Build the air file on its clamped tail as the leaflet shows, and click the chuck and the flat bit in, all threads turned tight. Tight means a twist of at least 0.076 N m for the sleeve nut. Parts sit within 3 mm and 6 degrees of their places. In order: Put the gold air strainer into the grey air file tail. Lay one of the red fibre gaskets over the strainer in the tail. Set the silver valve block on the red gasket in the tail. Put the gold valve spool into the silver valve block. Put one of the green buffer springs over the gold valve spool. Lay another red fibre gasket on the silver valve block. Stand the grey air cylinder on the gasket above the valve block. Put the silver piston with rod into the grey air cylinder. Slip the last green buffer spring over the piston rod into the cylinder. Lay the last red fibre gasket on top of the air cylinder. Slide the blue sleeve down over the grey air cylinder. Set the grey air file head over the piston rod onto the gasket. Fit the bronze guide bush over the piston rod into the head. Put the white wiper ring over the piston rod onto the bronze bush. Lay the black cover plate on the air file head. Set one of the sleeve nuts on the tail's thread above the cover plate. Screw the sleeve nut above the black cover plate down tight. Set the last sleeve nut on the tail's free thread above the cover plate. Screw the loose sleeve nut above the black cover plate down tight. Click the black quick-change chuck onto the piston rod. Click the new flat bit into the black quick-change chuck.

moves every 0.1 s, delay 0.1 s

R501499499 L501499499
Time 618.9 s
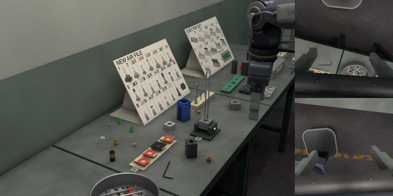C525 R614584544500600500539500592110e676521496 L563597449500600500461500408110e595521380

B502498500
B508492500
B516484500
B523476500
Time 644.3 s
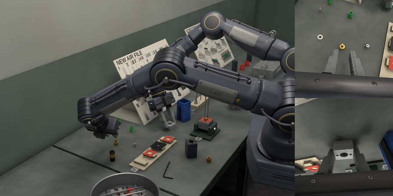C525 R518676574533588467571500571037e562577597 L462663535522574563595500468022e511577473

hold
R501500500500500500493
hold
R501500500500500500504
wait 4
R501484499
R503468499
R511457497500499500500
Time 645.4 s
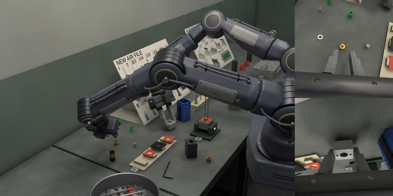C525 R518672574533588467571500571037e563576597 L462663535522574563595500468022e511577473

R520454495500497500500
R525451493500496500500
R528451493500496500500
R529451493499496499500
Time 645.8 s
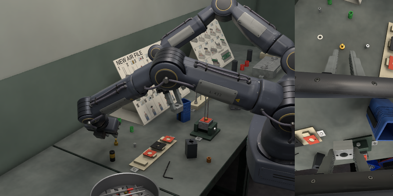C525 R527652572534589469568500574037e571560597 L462663535522574563595500468022e511577473

R529453493499495499500
R529453492500495499500
R530454492500495499500
R535460491500495500500
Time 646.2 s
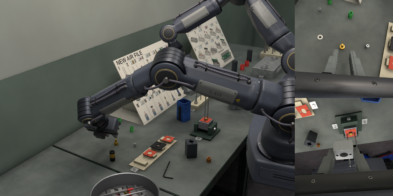C525 R539631568537588471562500578037e584544595 L462663535522574563595500468022e511577473

R539470491500494500500e533479499
R530493492500495499500
R519512495499497499500
R508513498
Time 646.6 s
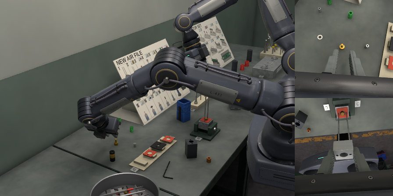C525 R552623564539588474556500583037e598534593 L462663535522574563595500468022e511577473

R503504500500500500500
hold
hold
R501504500
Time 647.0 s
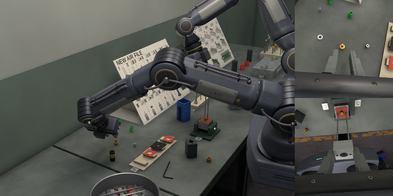C525 R554626564539588473556500583037e597535594 L462663535522574563595500468022e511577473

R501508499
R502509499
R501507500
R501504500
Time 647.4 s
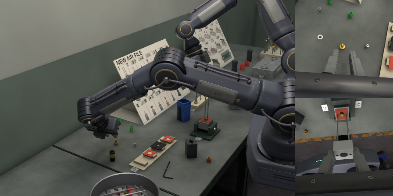C525 R554629564539588473556500583037e596536594 L462663535522574563595500468022e511577473

hold
hold
hold
R501513500 L502504507
R501528500 L503510515
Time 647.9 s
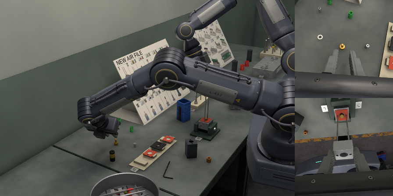C525 R554630564539588473556500583037e596536594 L462663535522574563595500468022e511577473

R501538500 L504516520
R501542500 L505519520
R501544500 L506517515
R501540500 L504511509500500500478
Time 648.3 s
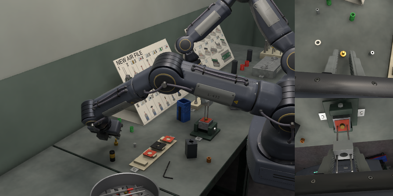C525 R554646564539588473556500583037e588543596 L464670543522574563595499467022e510583478

R501531499 L503505505
R501520500500499500510
R501510500
hold
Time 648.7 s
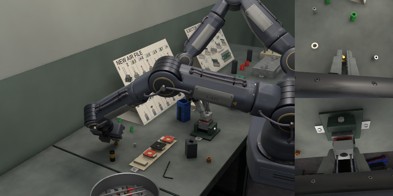C525 R554660564540588474555500583037e580550598 L465673546522574563595499467006e510585480

hold
hold
hold
R494488504 L501484500
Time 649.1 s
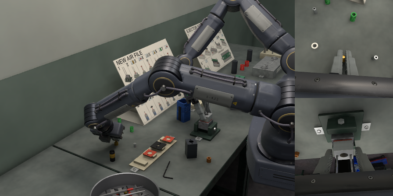C525 R554661564540588474555500583047e580551598 L465673546522574563595499467006e510585480

R488477511 L505469501
R490473521 L520465504500501501500
R496474532 L535469508500503500500
R501475540e520493513 L545471512500504500500
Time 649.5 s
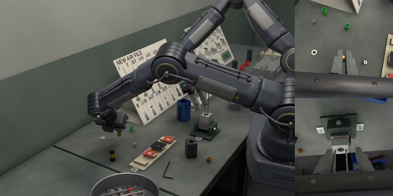C525 R550652570540588474555500583047e583548598 L470662547522574563594500467006e512575478

R503476544 L548473513500505500500
R504477545 L549474512500505500500
R504478542 L548475512500504499500
R503481535 L549474512500504499500
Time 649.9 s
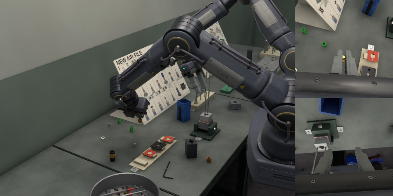C525 R551641590539588473555500583047e592545603 L491650552526574561592500461006e520558477

R503486526 L549474512500504500500
R502492515 L549474512500505500500
L549475512500505500500
L547475511500504500500
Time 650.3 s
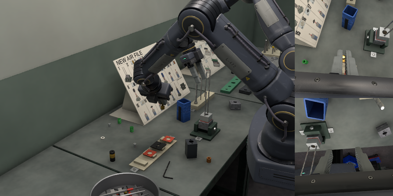C525 R552636599540588473555500583047e596544604 L512639556530575560589500455006e530544476

L548474512500504499500
L549474512500504499500
L548475512500504500500
L548475512500504500500
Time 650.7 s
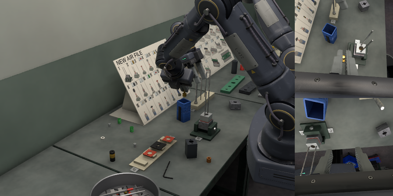C525 R552636599540588474555500583047e595544604 L534628561534574558586500450006e541535475

R501499499 L546478511500504500500
L537493508500504500500
L526511505
L514524503
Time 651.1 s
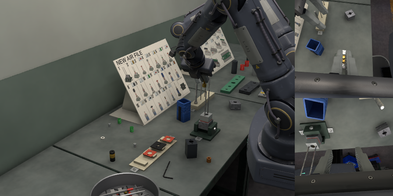C525 R553636599540588474555500583047e595544604 L552623565537575555583500445006e550529475

L505527500
L501517499
hold
hold
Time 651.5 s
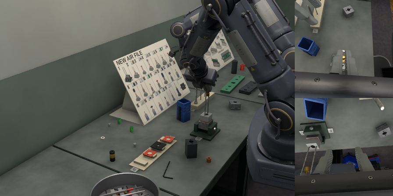C525 R552636599540588474555500583047e595544604 L554632566537575555583500445006e545533479

hold
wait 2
L500500498
R500499498
hold
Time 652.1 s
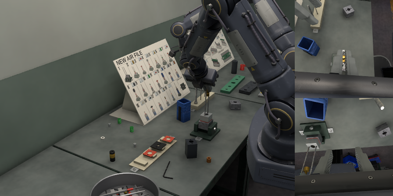C525 R552636599540588474555500583047e595544604 L554632565537575555583500445006e545533479

hold
hold
L500504499
L501509499
L501512499
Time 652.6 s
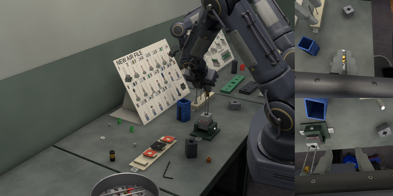C525 R552636599540588474555500583047e595544604 L553633565537575555583500445006e545533479

L501516499
L501525499
L501532499
L501528499
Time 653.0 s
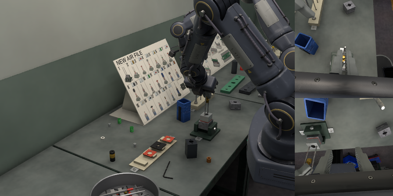C525 R552636599540588474555500583047e595544604 L554641565537575555583500445006e539538482

L500519499
L501508499
L501502499
hold
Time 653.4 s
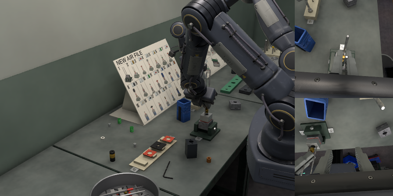C525 R552636599540588474555500583047e595544604 L554650566537575555583500445006e533544485

hold
L500503499
L500507499
L500509499
L501509499
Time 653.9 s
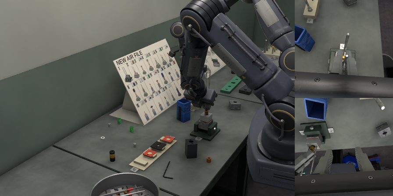C525 R552636599540588474555500583047e595544604 L553652565537575555583500445006e532546485

L501509499
L501509499
L501506499
hold
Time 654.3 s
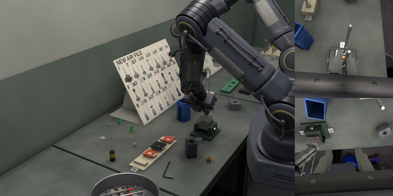C525 R552636599540588474555500583047e595544604 L554656565537575555583500445006e529549486

hold
L501499499500501500510
L501499499500501500509
hold
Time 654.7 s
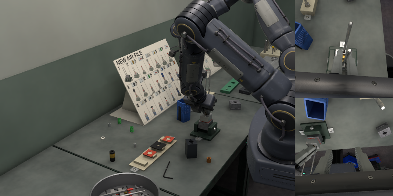C525 R552636599540588474555500583047e595544604 L554656565537575555583500444006e529550486

hold
L499499498
L494492488
L486485479501499500500
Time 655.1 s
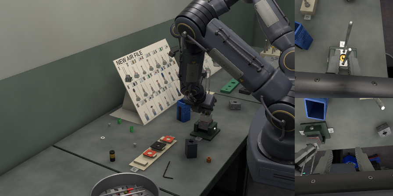C525 R552636599540588474555500583047e595544604 L553656565538575555583499444015e529550486

L474486481501496500500
L462492489500492500515e498497484
L453500500500489500500
L448505508500486500500
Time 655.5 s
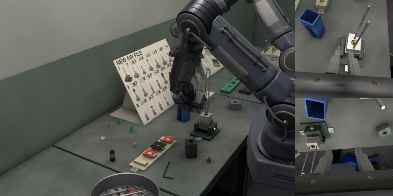C525 R552636599540588474555500583047e595544604 L539651559533574559587500451015e530546478

L447508512500485500500
L446507513500485500500
L446507511500485500500
L445507511500484501500
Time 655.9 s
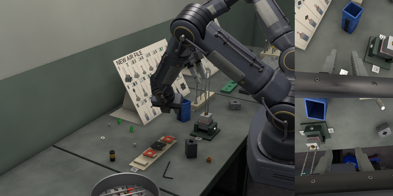C525 R552636599540588474555500583047e595543604 L516655565520574564596499471030e526551480

L446508512500484501500
L447507512500485501500
L447507511500485500500
L445507510500484500500
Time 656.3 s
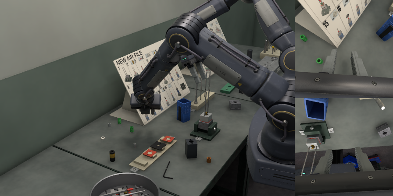C525 R552636599540588474555500583047e595543604 L492658571504575566600500494030e523558487

L445508511500484501500
L450508512500486501500
L465512513501490501500
L479515515501494501500
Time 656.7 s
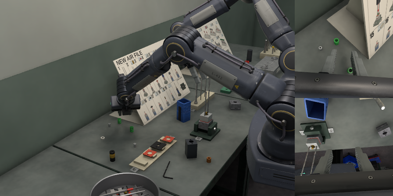C525 R552636599540588474555500583047e595543604 L469662578490575566599500516030e522568497

L492510509
L499503503
hold
hold
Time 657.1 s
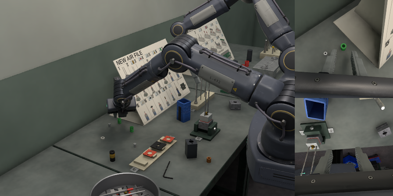C525 R552636599540588474555500583047e595543604 L466666581487574566598500519030e521576501

L499506505
L497513512
L497518516
L497518516
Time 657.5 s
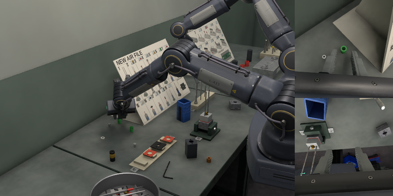C525 R552636599540588474555500583047e595543604 L465670585487574566598500519030e521580504

L498515512
L499509507
L500504503
hold
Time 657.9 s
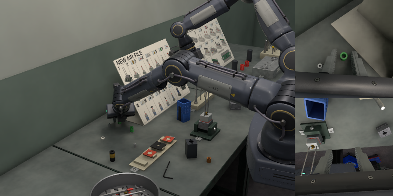C525 R552636599540588474555500583047e595543604 L464676590488574566598500519030e522590508

hold
L501499499500500500480
L500499499
hold
hold
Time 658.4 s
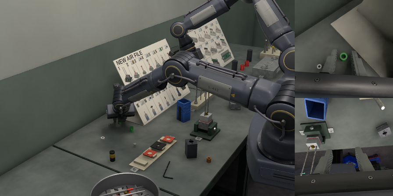C525 R552636599540588474555500583047e595543604 L464677590487574566598500519021e522590509

hold
hold
L501499499500500500494
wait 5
L502499499
hold
hold
hold
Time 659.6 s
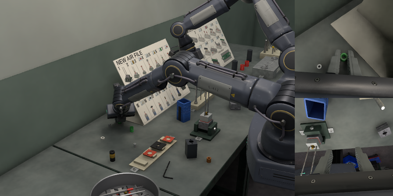C525 R552636599540588474555500583047e595543604 L464676590487574566598500519014e522590509

L501484498
L502468496
L505457487500501500500
L510458476500503500500
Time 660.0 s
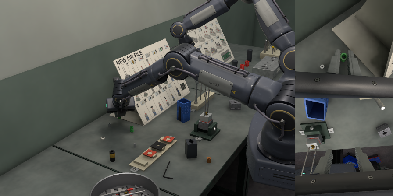C525 R552636599540588474555500583047e595543604 L465668589487574566598500519014e523584508

L512456469500505500500
L514457466500506499500
L515457465500506499500
L515459466500505500500
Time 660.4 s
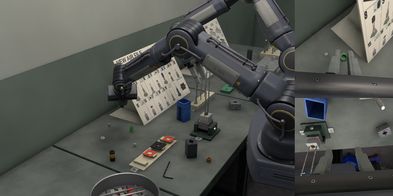C525 R552636599540588473555500583047e595543604 L469649576492574566599500512014e524564497

L515459466500505500500
L517458466500506500500
L524460469500508499500
L532464475500509499500
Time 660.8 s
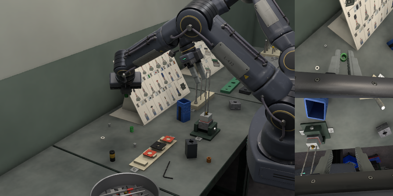C525 R552636599540588474555500583047e595543604 L476631561497574567600500504014e530548484

L543473486499511500500
L553483496499513500500
L557492504500514500500
L556497509500513499500
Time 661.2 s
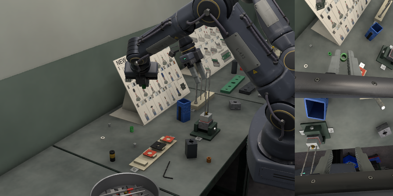C525 R552636599540588474555500583047e595543604 L495622556508575566599500487014e539536474

L556499511500513499500
L558499511500513500500
L557499510500512500500
L555499510500512500500
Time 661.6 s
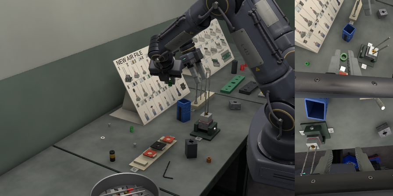C525 R552636599540588474555500583047e595544604 L520621560521575563595500468014e545531472

L555499510500513500500
L555500510500513500500
L553504510500512500500
L546511508500510499500
